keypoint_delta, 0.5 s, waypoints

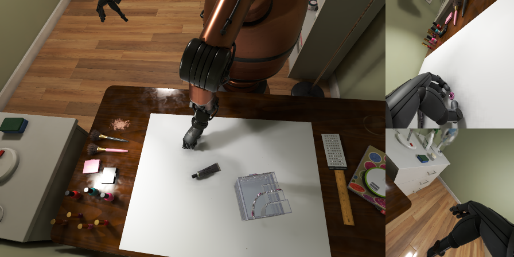R -363 513 756, 0 100 0, -99 0 14, 81, tips 13 -10 103, 18 89 104, 3 90 105, -11 90 102. L -74 818 331, 8 99 -9, 70 1 71, 15, tips 14 -20 90, 14 -58 91, 5 -37 62, -8 -34 55. Camera 817, -8 89 44, 100 9 0

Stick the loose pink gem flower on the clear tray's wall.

R500500500 L500502500494500494507500507t501494500i500506501m500500500r500500501
